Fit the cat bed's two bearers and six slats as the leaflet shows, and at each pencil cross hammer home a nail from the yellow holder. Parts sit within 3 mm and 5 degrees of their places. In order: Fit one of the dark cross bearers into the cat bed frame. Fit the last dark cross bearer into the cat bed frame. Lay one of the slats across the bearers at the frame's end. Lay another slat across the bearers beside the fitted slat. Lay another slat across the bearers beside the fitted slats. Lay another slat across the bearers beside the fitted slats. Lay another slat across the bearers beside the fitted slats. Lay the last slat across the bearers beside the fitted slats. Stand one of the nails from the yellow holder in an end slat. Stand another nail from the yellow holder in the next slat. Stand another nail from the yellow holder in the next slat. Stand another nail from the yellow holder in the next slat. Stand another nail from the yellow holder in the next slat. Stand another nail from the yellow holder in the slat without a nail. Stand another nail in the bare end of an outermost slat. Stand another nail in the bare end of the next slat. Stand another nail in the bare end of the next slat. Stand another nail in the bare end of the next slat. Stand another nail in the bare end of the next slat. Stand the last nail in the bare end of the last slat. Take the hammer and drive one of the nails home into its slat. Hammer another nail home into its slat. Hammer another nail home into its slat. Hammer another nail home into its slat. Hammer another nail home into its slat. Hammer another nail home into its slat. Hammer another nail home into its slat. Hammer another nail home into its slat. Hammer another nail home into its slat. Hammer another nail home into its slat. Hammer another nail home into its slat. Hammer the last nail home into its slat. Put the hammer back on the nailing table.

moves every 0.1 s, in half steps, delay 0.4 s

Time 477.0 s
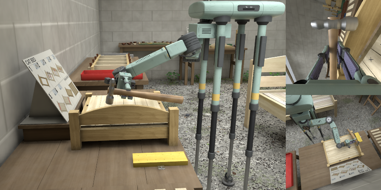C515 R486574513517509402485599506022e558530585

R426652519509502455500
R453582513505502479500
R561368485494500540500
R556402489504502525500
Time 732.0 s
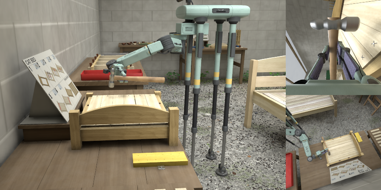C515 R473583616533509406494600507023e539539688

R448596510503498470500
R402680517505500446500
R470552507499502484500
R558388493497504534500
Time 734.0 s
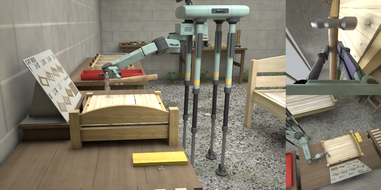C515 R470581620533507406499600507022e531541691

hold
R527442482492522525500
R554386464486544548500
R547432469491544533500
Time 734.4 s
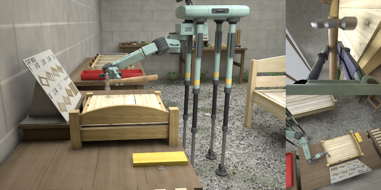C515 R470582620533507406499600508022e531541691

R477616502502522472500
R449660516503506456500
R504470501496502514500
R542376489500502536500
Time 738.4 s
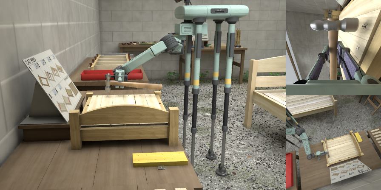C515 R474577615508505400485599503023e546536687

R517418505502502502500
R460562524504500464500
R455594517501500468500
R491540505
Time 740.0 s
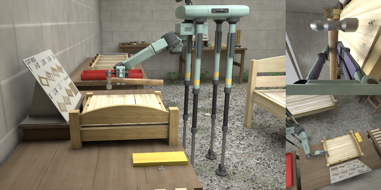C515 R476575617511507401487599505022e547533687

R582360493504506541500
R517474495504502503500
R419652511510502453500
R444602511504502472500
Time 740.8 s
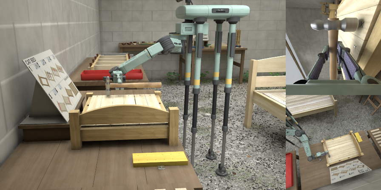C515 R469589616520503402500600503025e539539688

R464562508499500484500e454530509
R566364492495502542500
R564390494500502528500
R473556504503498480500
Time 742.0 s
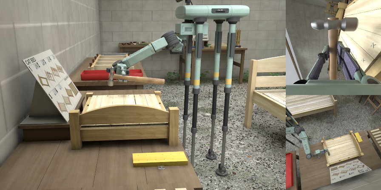C515 R479571615517506402480598503023e546532687

R532442493500500514500e537456496
R436630510504500460500
R431632513502500462500
R527436498495500519500
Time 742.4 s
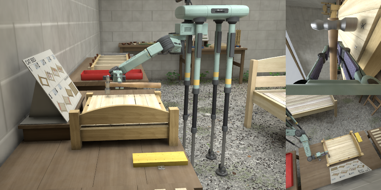C515 R474580616516507402489599505023e540539688

R576356492503506543500
R515472496502502502500
R423658514510502453500
R447602512504502472500
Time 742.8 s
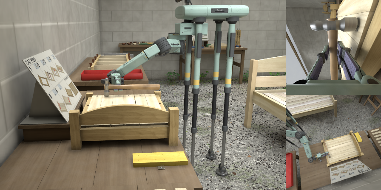C515 R469589617518505402497600504023e535541689

R554386492495500534500
R566378494499502534500
R484538501500498486500
R421660516503500454500
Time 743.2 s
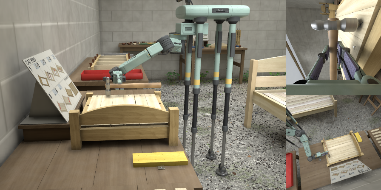C515 R469590616519506402500600506025e538539688

R483526505497500493500e481506505
R570344491497502546500
R549376496500502522500
R465512515502500476500
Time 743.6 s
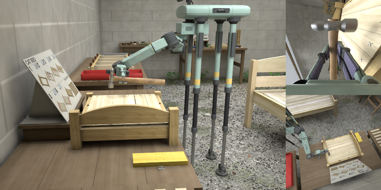C515 R472585616517508402494600507023e545534687

R430594521502500460500
R466564511
R502516502
R504504501
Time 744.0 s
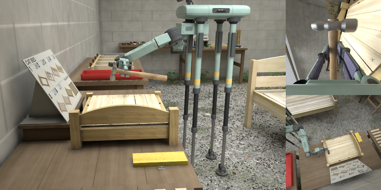C515 R477571616515509402485599507023e550527688

hold
hold
hold
hold
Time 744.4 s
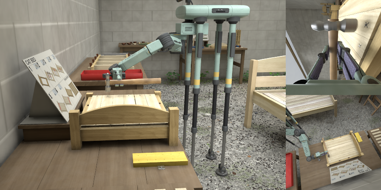C515 R470583618517507402499600507023e538535689

R544432489496504528500
R576394482493510545500
R524492488496508512500
R428658507505502456500
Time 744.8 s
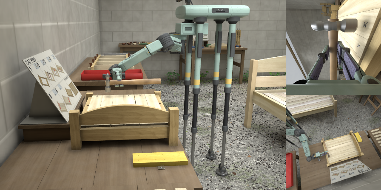C515 R470583618517507402499600507023e539536689

R433620512501500468500
R539414498494500527500
R574370494500504536500
R494516499502502488500
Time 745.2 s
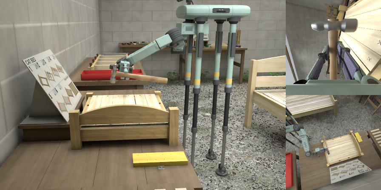C515 R476579616511508401488599507023e552528687

R417658513508502453500
R473544506502500490500e469516505
R572354491495500544500
R554410494500502522500
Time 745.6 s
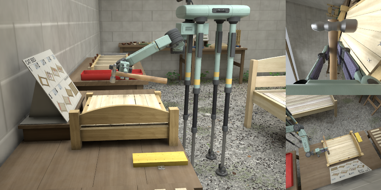C515 R479573615511506401482598504023e551529687

R450602506505500466500
R423644514502500460500
R514460500496500515500
R580356493499502542500
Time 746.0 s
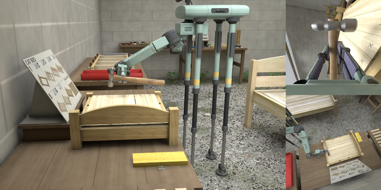C515 R479571615511507401481598504023e548530687

R517472495502500500500
R423654512510502453500
R452586511504502476500
R560376493494500536500
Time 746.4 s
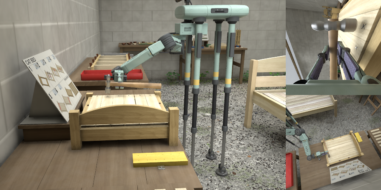C515 R475579616512505401486599504023e542536688

R570354495501504533500e598392495
R489472508502500488500e484478510
R428586521502498460500e407552512
R449582514500498474500
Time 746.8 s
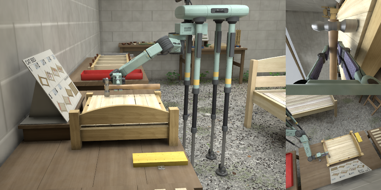C515 R471586617512506401494600505023e538539688

R493528505
R504504501
hold
hold
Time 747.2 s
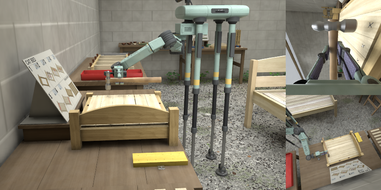C515 R470582618513507401499600507023e542531689

hold
hold
hold
R490490500
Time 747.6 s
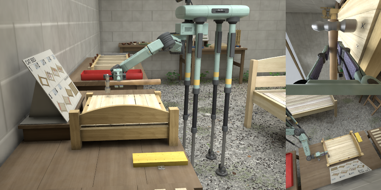C515 R470584618512507401499600507023e540534689

R476482500
R453480501498504500500
R437486500498508500500
R441490499500508502500
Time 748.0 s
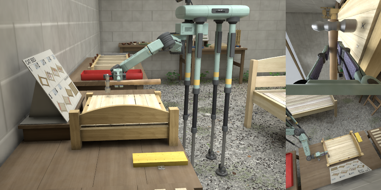C515 R470584618512507401499600507023e540534689

R458494499500506502500
R480494501
R494496501
hold
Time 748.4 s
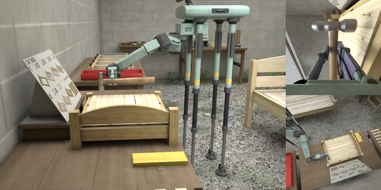C515 R460581618509507401500600507023e535535691

R500498500
R506486499499500506500
R535424485495500530500
R552386476493500545500
R510506487499500506500
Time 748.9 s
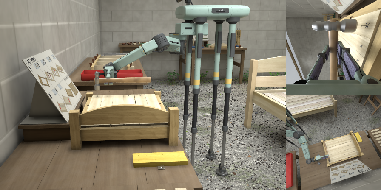C515 R456580618507507401499600507023e531536692

R446664512505500454500
R466590511500500478500e452544511
R539382494492500537500
R537410494502502523500
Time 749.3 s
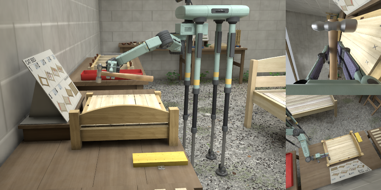C515 R461568615506506400482598505023e540529690

R464608510508500463500
R451624513503500466500
R529412495493500529500
R550384492501502531500
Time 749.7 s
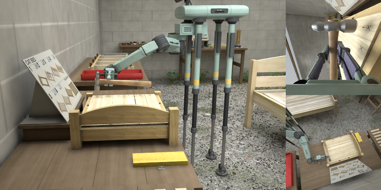C515 R459575615506505400485599504023e537533690

R483556505503500478500e460536512
R439656517505500458500e412584520
R502484500494500509500
R560352489497502542500
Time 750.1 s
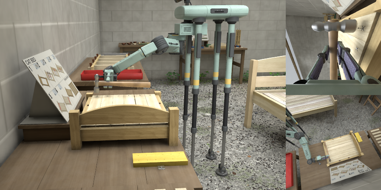C515 R458578616506506400488599505023e535535690

R513474496500500500500
R441652515505500454500
R468574509499500482500
R552360490493500543500e579412486
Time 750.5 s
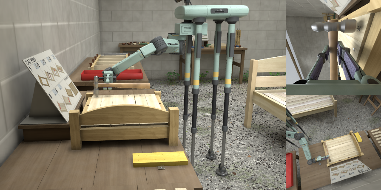C515 R456583616507506400492600506023e532537691

R542408492500502522500e553436488
R460610510506500464500e430572517
R443640515502500462500e419582515
R520438499495500521500
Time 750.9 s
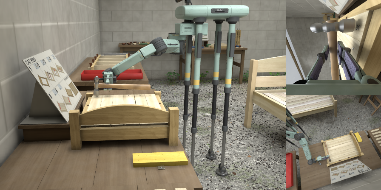C515 R455586616508505400496600505023e530540692

R558364491498504536500
R498512498502500490500
R437658516505500454500
R483532507497500495500
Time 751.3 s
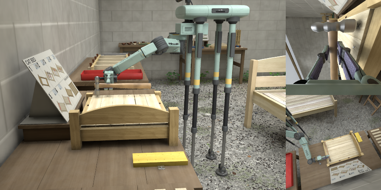C515 R455588616508505400498600505023e529541692

R560346489493500545500
R533434493500500514500e533456493
R447634512507498459500
R443628513501500466500
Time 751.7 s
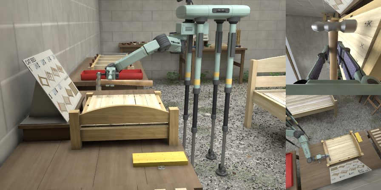C515 R455587616507508401499600507023e530540692

R531414495494500527500
R562364490502506537500
R498514500502500490500
R430668517506500452500
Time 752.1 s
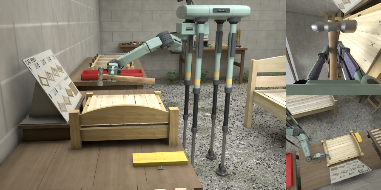C515 R458583615507508401495600508023e532538691

R474552508498500489500e470524507
R560346489493500545500e588402484
R544406491502502523500e557434487
R458606508506500464500
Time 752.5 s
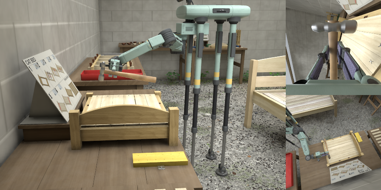C515 R462574615506507400487599506023e537533690

R437652516503500458500
R512462500494500513500
R564352490501504543500
R515470494501500504500
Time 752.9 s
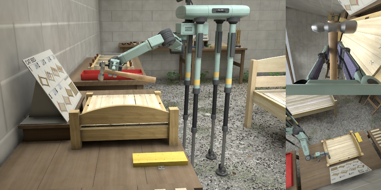C515 R464569614506507400481598505023e540529690

R437656514505500454500
R460592512500500476500e446550512
R550374492492500537500e573414487
R554382492501502531500
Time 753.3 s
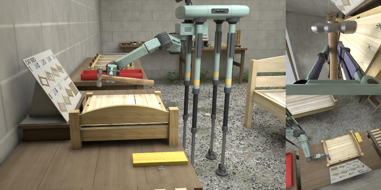C515 R462572615506506400483598505023e539530690

R477560504503498478500
R428664517505500454500
R493506503498500502500
R569334489497502546500
